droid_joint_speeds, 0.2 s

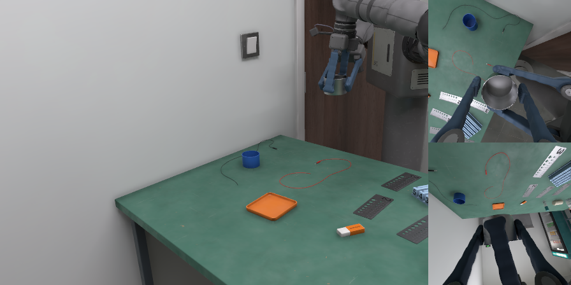R joints 152 -10 -116 129 48 -41 147, 343 224 258, 50 64 -59, -79 62 0, 70. L joints 116 63 -88 138 -104 112 1, 342 222 258, 11 -9 -99, -62 -79 0, 90. Camera 716 1444 535, 2 -94 -34, -100 0 -8

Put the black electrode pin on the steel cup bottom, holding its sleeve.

[0.00, 0.00, 0.00, 0.00, 0.00, 0.00, 0.00, 0.52, 0.20, -0.04, 0.11, -0.17, 0.13, 0.22, -0.18, 0.27]
